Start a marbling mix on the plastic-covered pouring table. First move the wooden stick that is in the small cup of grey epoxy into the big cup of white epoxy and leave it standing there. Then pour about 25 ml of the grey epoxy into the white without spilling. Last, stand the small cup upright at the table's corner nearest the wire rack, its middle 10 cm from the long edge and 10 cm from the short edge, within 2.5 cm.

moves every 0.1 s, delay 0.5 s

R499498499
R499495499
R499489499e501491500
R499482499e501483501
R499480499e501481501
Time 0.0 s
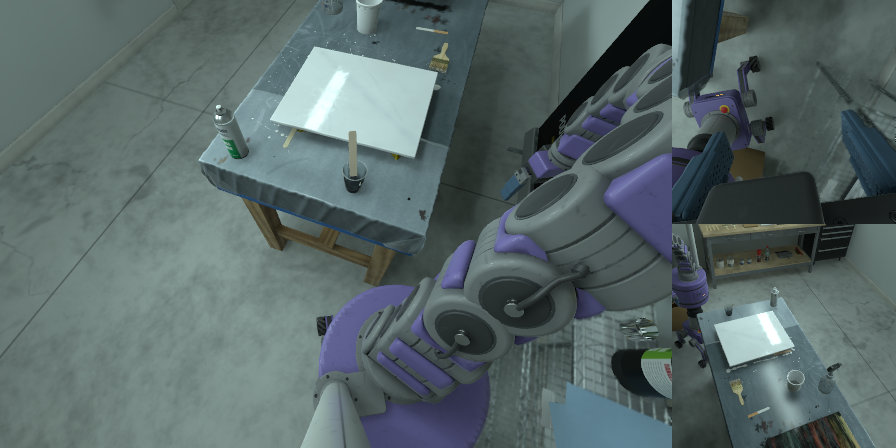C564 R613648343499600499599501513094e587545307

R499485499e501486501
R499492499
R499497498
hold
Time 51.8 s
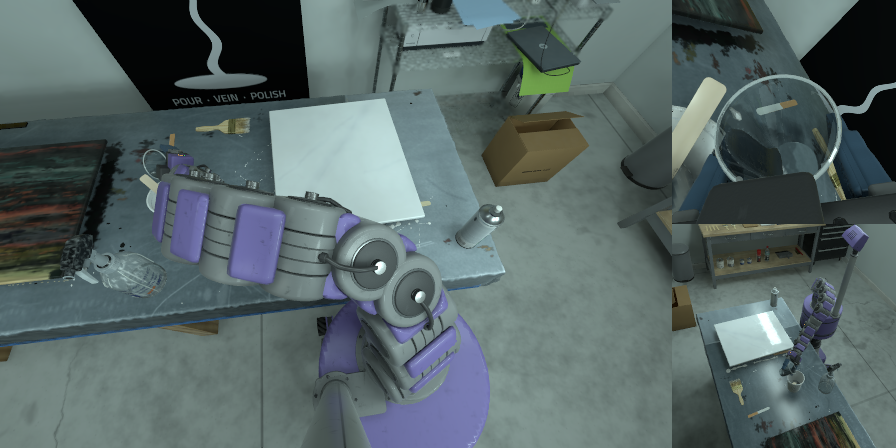C564 R380654375432537564523428566070e446587299

hold
R502496498496501502500
R502494497492502503500
R503491497489503504500
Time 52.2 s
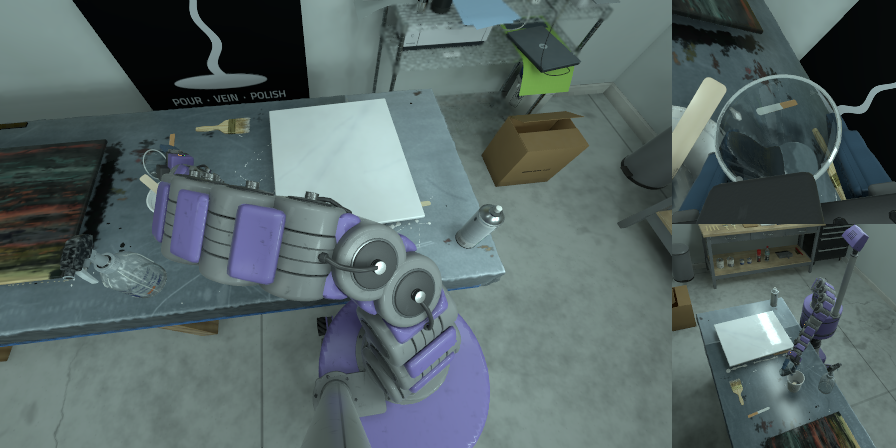C564 R380654375432537564523428566070e446587299

R503490497487504505500
R503490497485505506500
R504489497484506507500
R510491500484507507500
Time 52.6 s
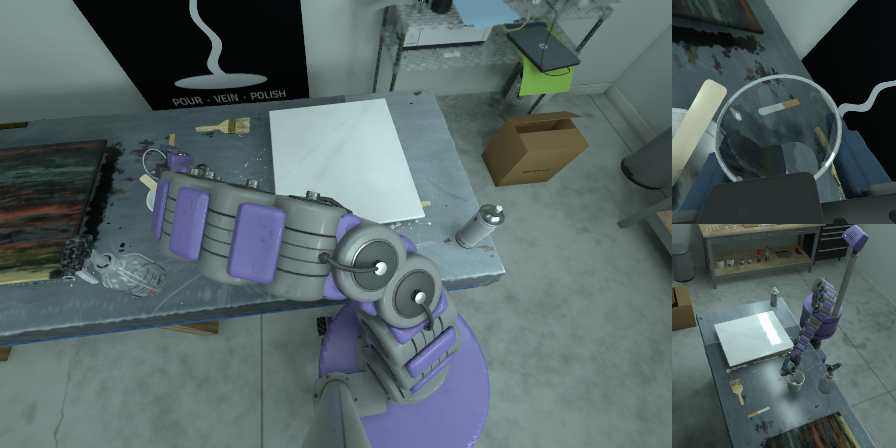C564 R381654374432539562526433570070e446585300

R516493503485509508500
R524497506487510508500
R531500508488511508500
R538503512489513508500
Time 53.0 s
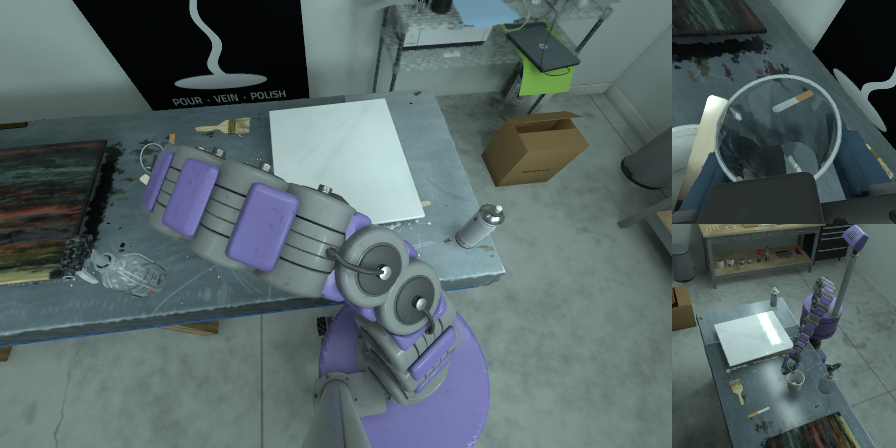C564 R382650373433546558537452580070e449576304

R542505515490514507500
R547506518491513507500
R550506521492513506500
R551504525494513505500
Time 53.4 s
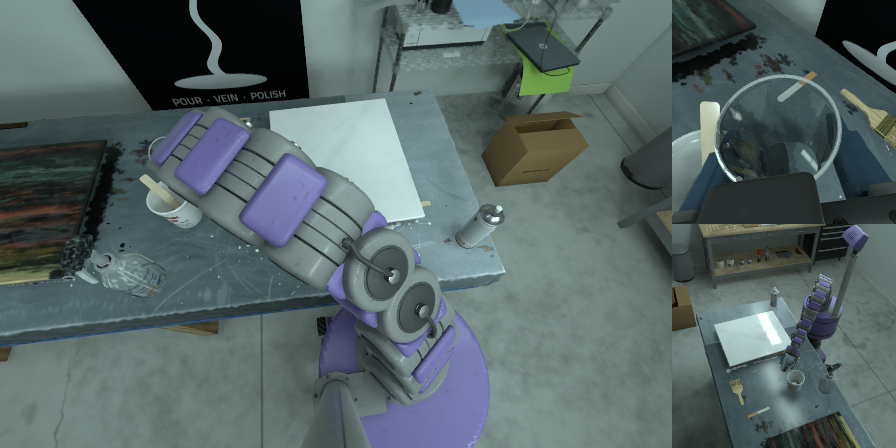C564 R391649376435550558553475581070e457570311

R551504525496512503500
R551504525497510502500
R550503527498510502500
R549502528499509501500
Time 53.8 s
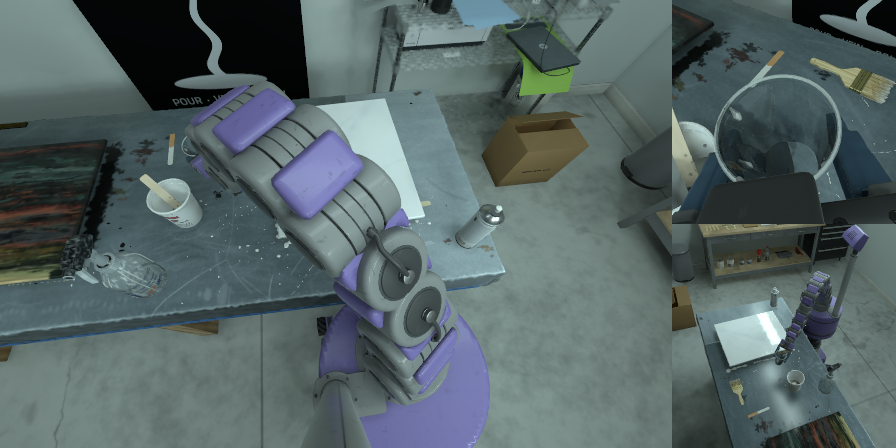C564 R411652383442552563571493571070e469568319

R549502528500508500500
R549502528500509500500
R549502528500509500500
R549502528501508500500
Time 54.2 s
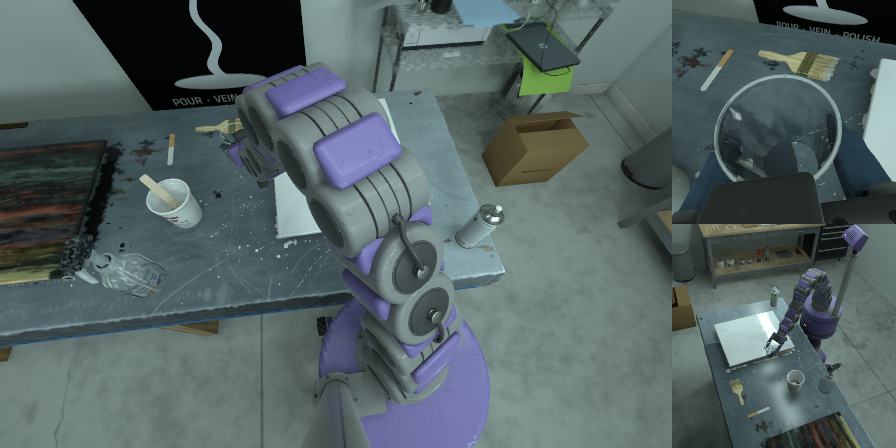C564 R433655395451553569581500558070e482569328

R549502528501508500500
R549503527500508500500
R550503527500508500500
R550503527500508500500
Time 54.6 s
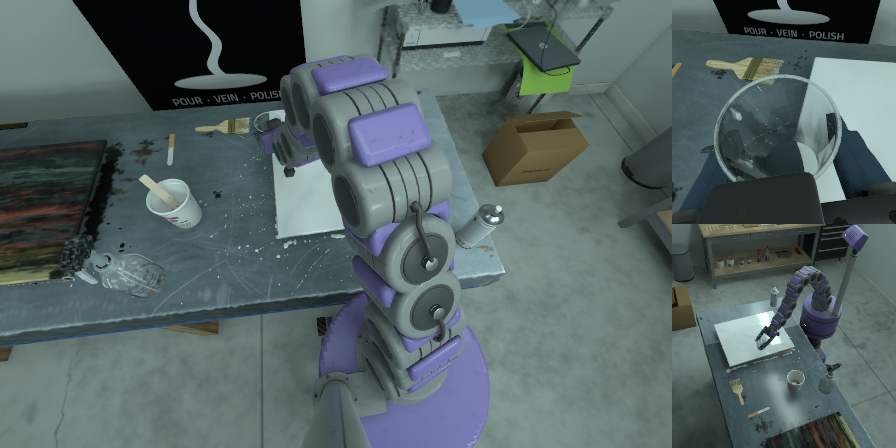C564 R454657407460553574588500548070e495570336

R549504527500508500500
R549503527500508500500
R549501527500508500500
R549502526500508500500
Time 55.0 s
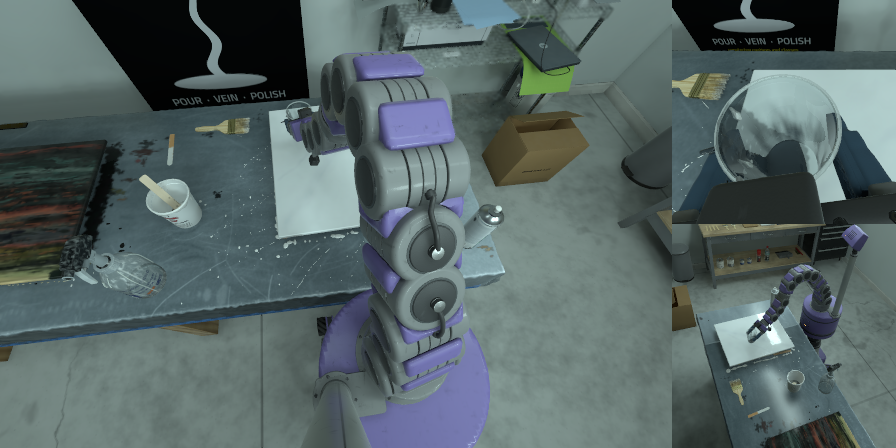C564 R475658420469553579593500537070e509573343

R549503526501509500500
R549502527501509500500
R549502526500508500500
R549502527500508500500
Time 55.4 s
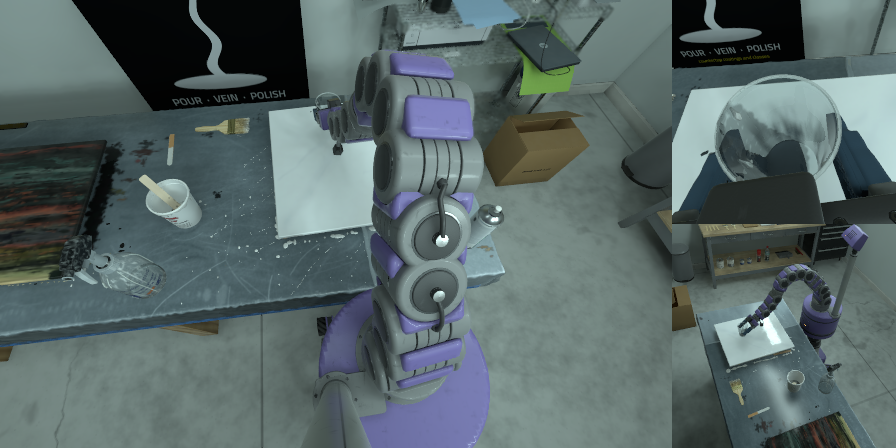C564 R496661432478553582597500526070e522576349

R549502527500508500500
R548503526500508499500
R548501526501509499500
R548502527501509500500
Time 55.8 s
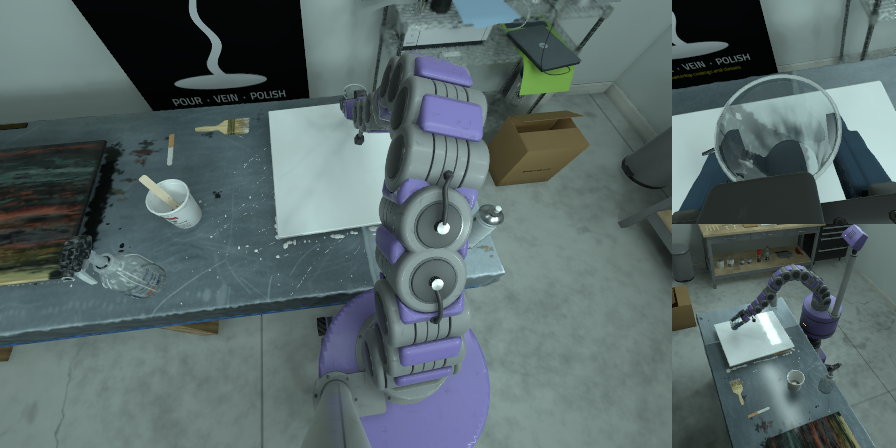C564 R517663445488553584599500514070e533581355

R547504527500508500500
R549501528500508500500
R546503526500507500500
R532505519501505500500
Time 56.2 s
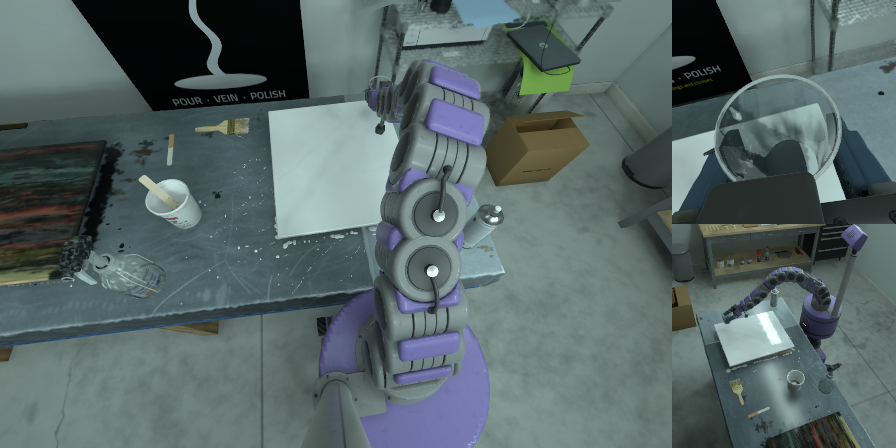C564 R539664457499553585600500502070e541588360

R519508512501504500500
R514504511501503500500
R514505510501502500500
R513510509500502500500
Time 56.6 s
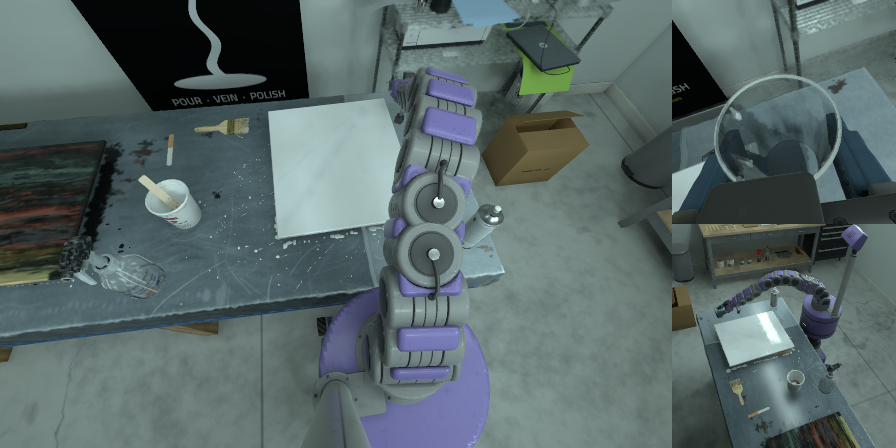C564 R560666469509553584599500490070e548596368

R515515513500502500500
R515523515501502500500
R514525515501502500500
R510525513501502500500
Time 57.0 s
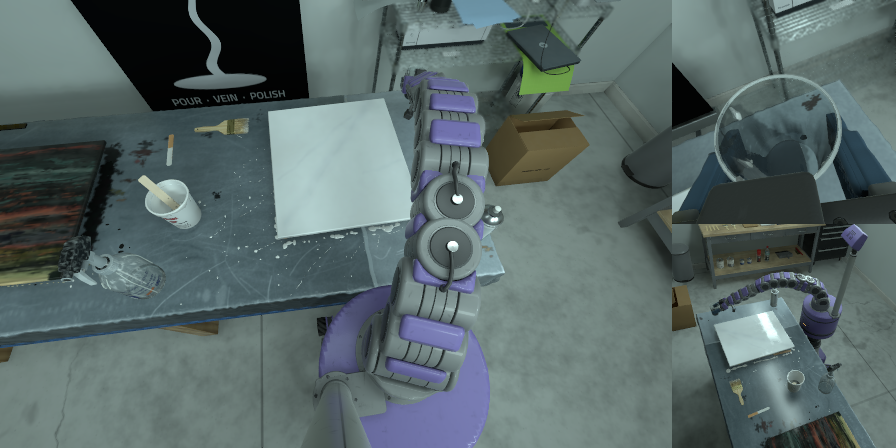C564 R569670475513553584599500485070e553604371

R506522508e497549507
R502519506e490541506
R499516503500500499500e486531506
R498510500e484517506
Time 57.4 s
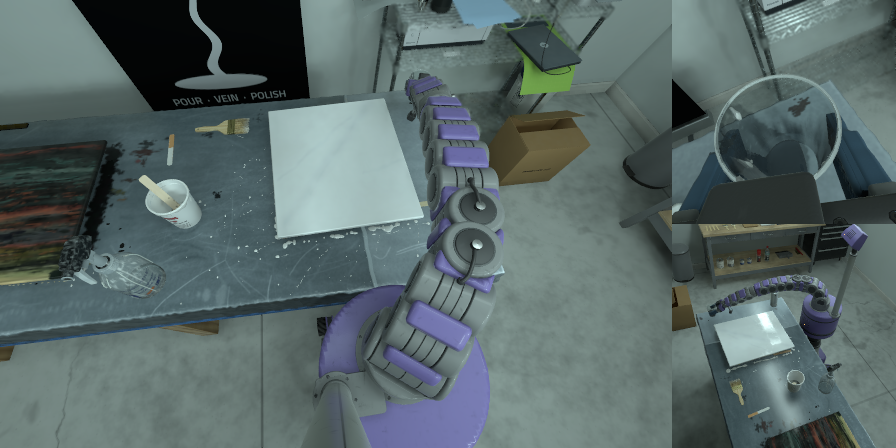C564 R575680481516554583598500481070e560625372

Re488507504
hold
R499498497
hold
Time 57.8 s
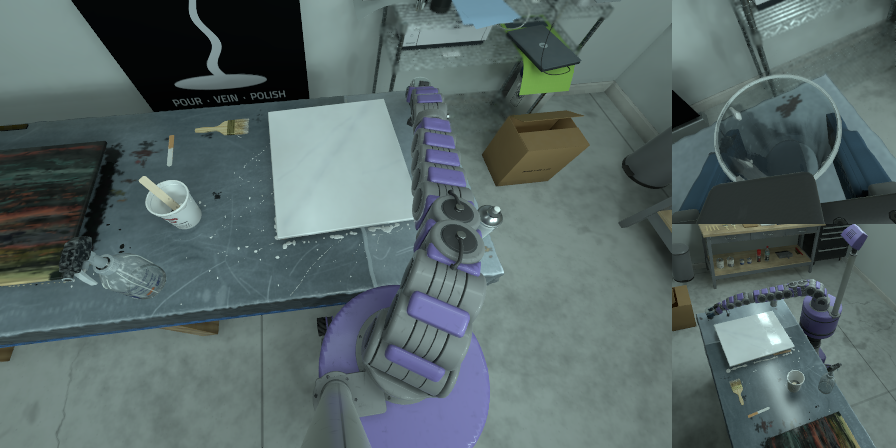C564 R577690485516553583598501481070e558641374

hold
hold
R498498498
R497498498
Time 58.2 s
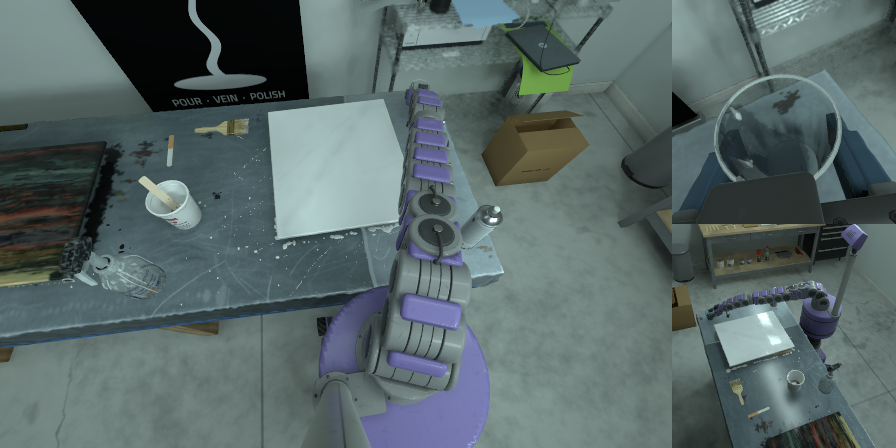C564 R577691485516553583598500481070e555641376

hold
hold
hold
hold
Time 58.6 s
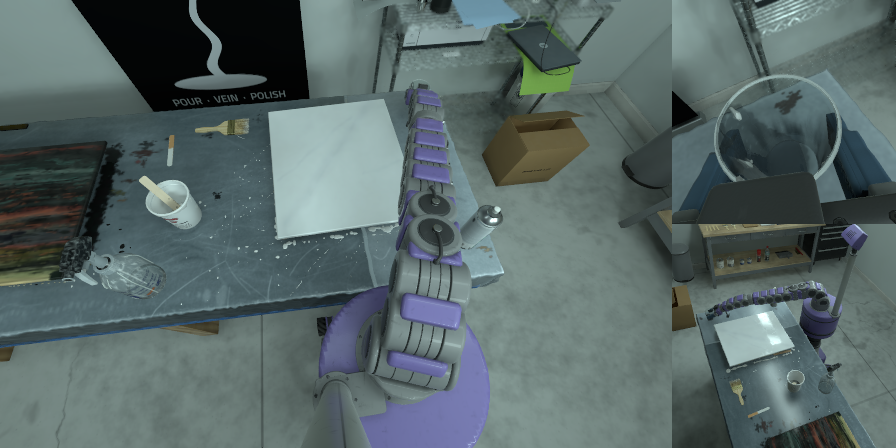C564 R577691486516553583598500481070e555643376

hold
hold
hold
hold
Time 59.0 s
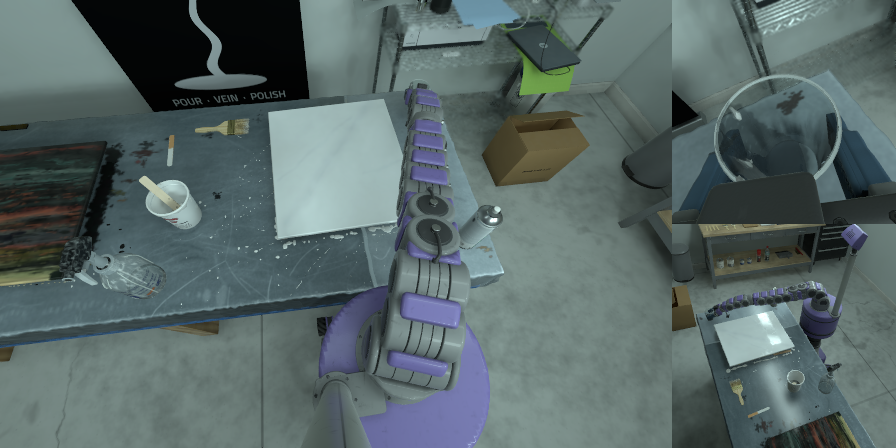C564 R577691486516553583598500481070e555642376

R499497497500500500524
Re499508498
hold
hold
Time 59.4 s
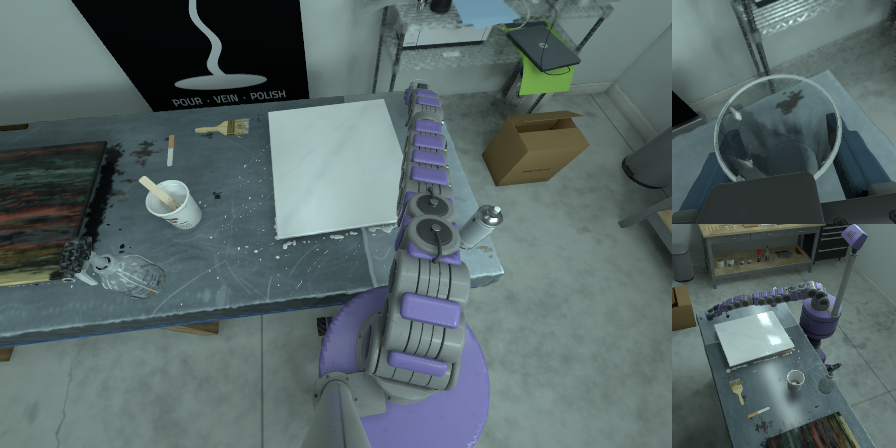C564 R577691485516553583598500481070e555642376

hold
hold
hold
hold
